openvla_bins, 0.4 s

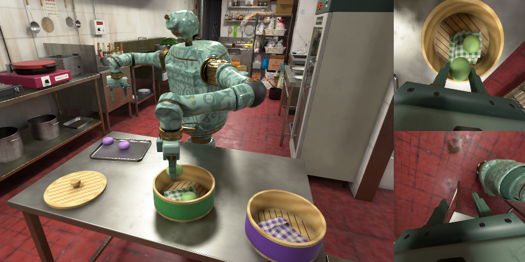R -457 -193 1387, -1 91 42, 95 -12 30, 60. L -76 126 748, -1 90 43, 5 43 -90, 44. Base. Camera 554, 1 -91 -42

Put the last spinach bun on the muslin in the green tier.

128 128 128 128 128 128 138 130 167 143 128 128 128 100 128 128 128
